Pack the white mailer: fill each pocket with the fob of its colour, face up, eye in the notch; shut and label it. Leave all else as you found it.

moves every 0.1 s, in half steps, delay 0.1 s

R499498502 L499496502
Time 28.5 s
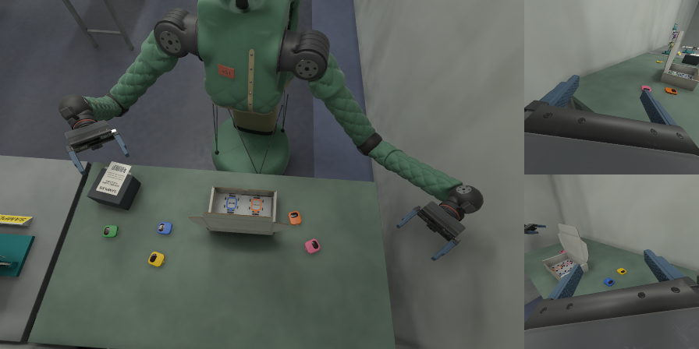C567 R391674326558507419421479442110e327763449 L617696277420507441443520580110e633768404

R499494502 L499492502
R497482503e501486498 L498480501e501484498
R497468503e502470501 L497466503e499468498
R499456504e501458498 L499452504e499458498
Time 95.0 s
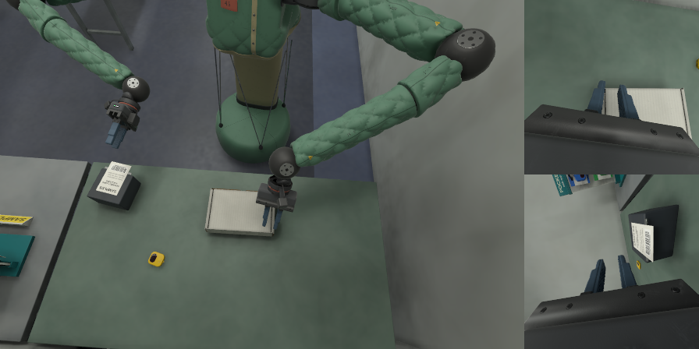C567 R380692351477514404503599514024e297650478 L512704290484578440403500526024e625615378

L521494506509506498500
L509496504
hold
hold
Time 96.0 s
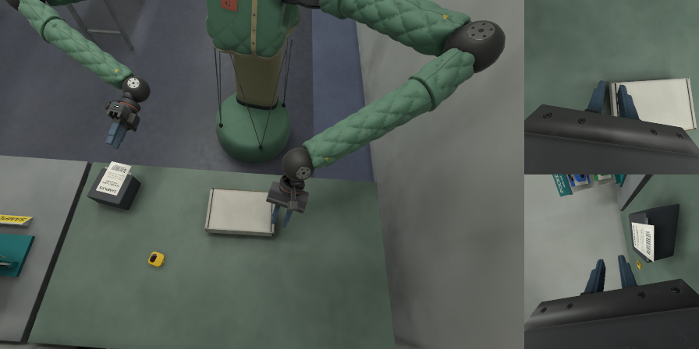C567 R381692350477514404503599513024e297650477 L517703291481582447405499532024e630613381

hold
hold
L501498502
R499510502
R498532499
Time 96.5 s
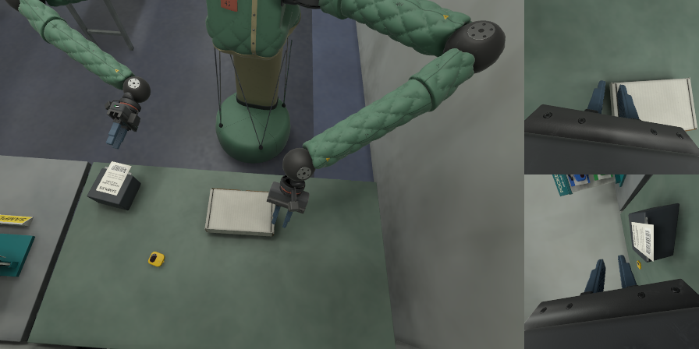C567 R381692350477514404503599513024e297650477 L517703291481582447405499532024e630613381

R499554496
R499570496
R498570493e509528473
R497558489e510520471
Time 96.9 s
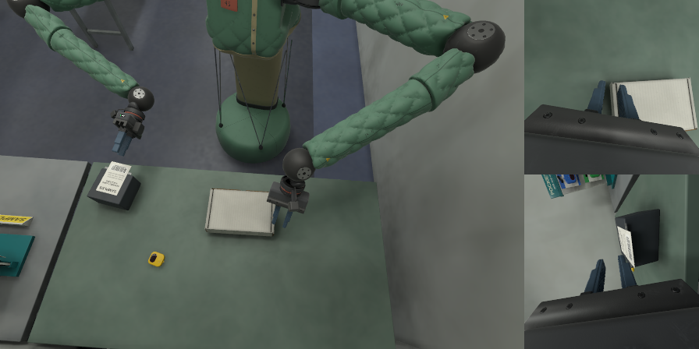C567 R380705349477514404503599513024e298655475 L517703291481582447405499532024e630613381

R494538482
R494518476
R494506474
R495502478
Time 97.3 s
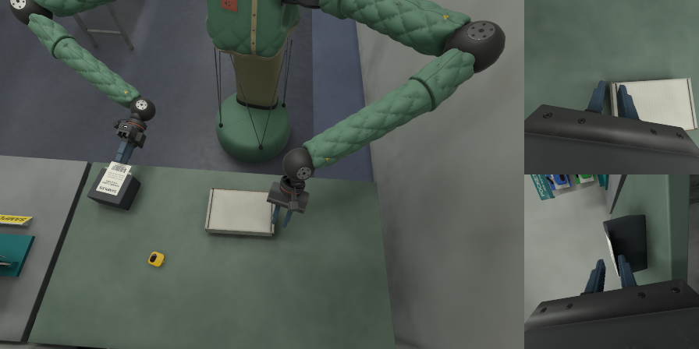C567 R379713344477513404503599513024e300658470 L517703291481582447405499532024e630613381

R498500485
hold
R500496500
R499496502500500500476
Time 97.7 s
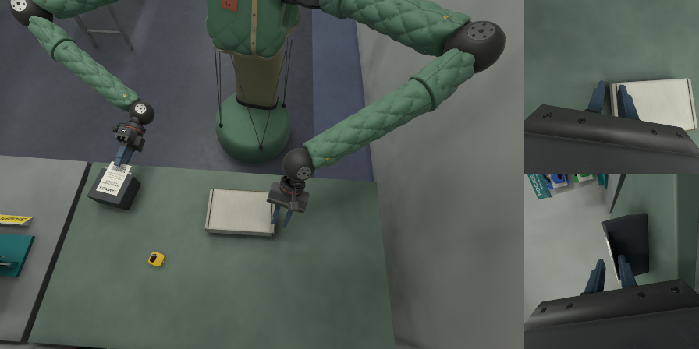C567 R378714341477514404503599513024e300659468 L517703291481582447405499532024e630613381

hold
hold
hold
hold
hold
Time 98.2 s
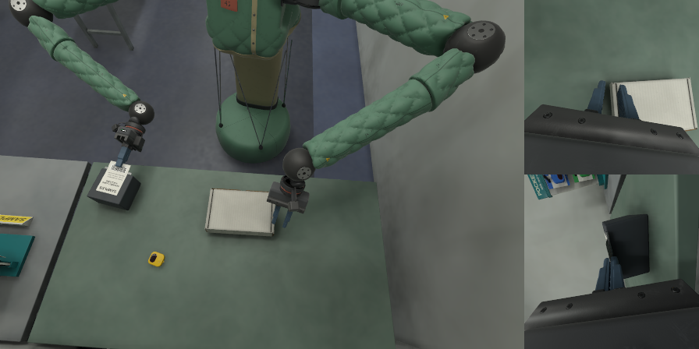C567 R378714341477514404503599513000e300659468 L517703291481582447405499532024e630613381

R505478514502498501500
R510456523504494499500
R530440520511490499500e494466507
R556440508515486498500e501460482
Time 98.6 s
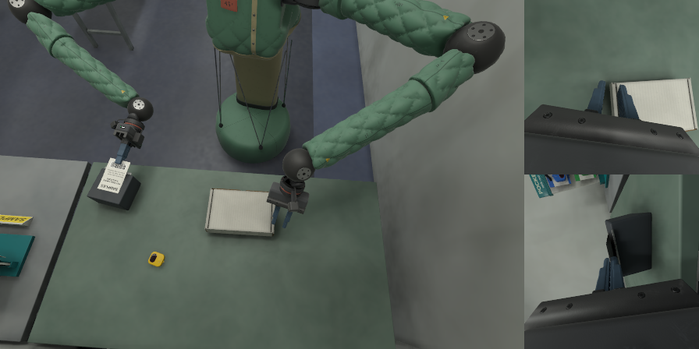C567 R379709344479515404503599515000e299657472 L517703290481582447405499532024e630613381

R580458488511490499500
R598480474506494500500
R608494466504496499500e545510386
R606496468504496499500e553510386
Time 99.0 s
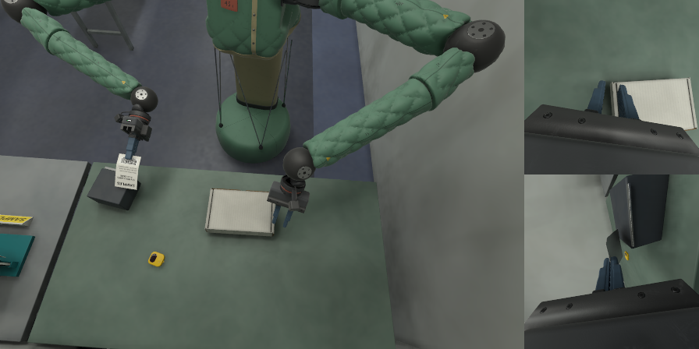C567 R398701341486524404503597524000e304653456 L518703291481582447405499532024e630613381

R606494468504496501500e556510389
R603494469504496501500e561512394
R603492471502496499500e566510399
R605494470502496499500e572512401
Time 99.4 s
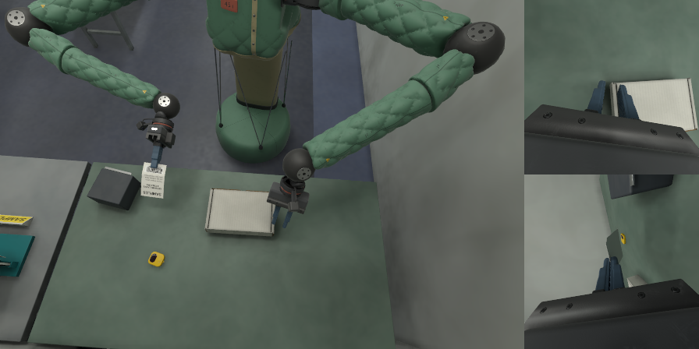C567 R421700333489527404502596527000e317654433 L518703291481582447405499532024e630613382

R601496469504498499500e574514406
R601496469504498499500e577514411
R601494469502496499500e582512416
R601494469502496499500e581506422
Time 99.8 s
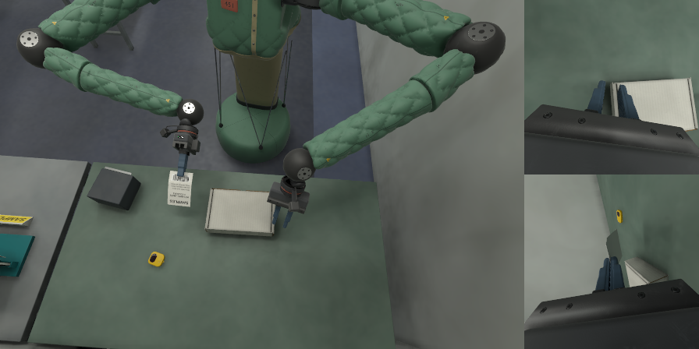C567 R441700327491529405502596529000e329656418 L518703290481582447405499532024e630613382

R601496471502496499500e586506425
R601496471504496501500
R599494468504496501500
R597494470502498499500e588512442
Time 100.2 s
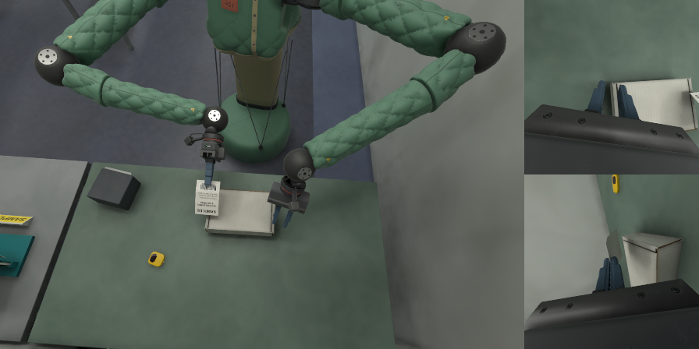C567 R464700319493532405501595532000e348657402 L518703291481582447405499532024e630613382

R585496475502498499500e577506452
R572494480502496499500e565506463
R549494488e545510477
R526494494e526504486
